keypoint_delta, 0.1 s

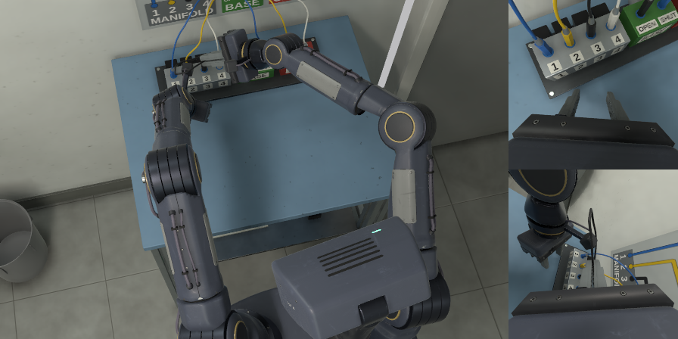R -104 1340 869, -77 58 27, -30 -71 64, 3. L -142 1509 830, 15 89 43, 96 -2 -30, 50. Base. Camera 1543, 0 92 40, 100 0 0

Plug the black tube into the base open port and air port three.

R505493507494493496497500491 L506503501 B500500500
